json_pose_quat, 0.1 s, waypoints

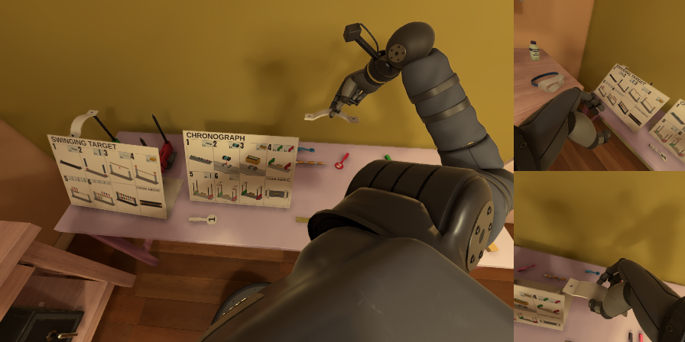R 335 -523 335, 14 40 -90, 55 -79 -27, 18, tips 15 23 124, 15 69 125, 6 45 63, -10 42 56, -22 42 51. L 428 331 277, 20 -79 -58, -97 -25 1, 38, tips 15 -20 124, 24 -73 126, 6 -73 125, -10 -40 66, -21 -39 59. Base. Head -40 54. Camera 106 -47 710, 44 -37 -81, -64 -76 0
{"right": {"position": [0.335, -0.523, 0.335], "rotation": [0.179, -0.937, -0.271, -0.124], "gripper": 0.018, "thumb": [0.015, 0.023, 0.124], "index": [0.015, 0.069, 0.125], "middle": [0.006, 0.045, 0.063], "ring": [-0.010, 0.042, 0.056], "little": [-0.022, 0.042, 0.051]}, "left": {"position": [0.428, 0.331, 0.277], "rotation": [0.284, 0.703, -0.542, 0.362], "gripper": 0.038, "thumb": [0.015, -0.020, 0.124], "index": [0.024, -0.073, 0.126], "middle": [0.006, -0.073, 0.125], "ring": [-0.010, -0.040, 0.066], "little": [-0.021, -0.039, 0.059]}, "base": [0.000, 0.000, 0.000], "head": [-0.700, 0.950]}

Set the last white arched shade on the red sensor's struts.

{"right": {"position": [0.334, -0.523, 0.335], "rotation": [0.180, -0.938, -0.267, -0.126], "gripper": 0.003, "thumb": [0.016, 0.032, 0.123], "index": [0.016, 0.059, 0.124], "ring": [-0.011, 0.042, 0.056], "little": [-0.021, 0.041, 0.051]}, "left": {"rotation": [0.282, 0.705, -0.541, 0.361], "gripper": 0.039, "thumb": [0.014, -0.020, 0.124], "little": [-0.021, -0.040, 0.058]}, "base": [0.013, 0.000, 0.048], "head": [-0.697, 0.950]}
